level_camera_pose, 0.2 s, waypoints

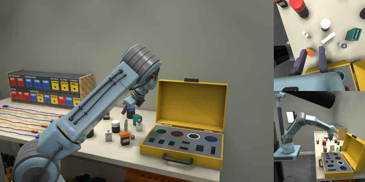R -51 384 1030, -49 83 28, 47 -3 88, 34. Base. Camera 544, -1 27 96, 100 2 0
R487596508451583528547497588034 B500500500

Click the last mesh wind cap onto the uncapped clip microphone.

R490600509450585513524499597034
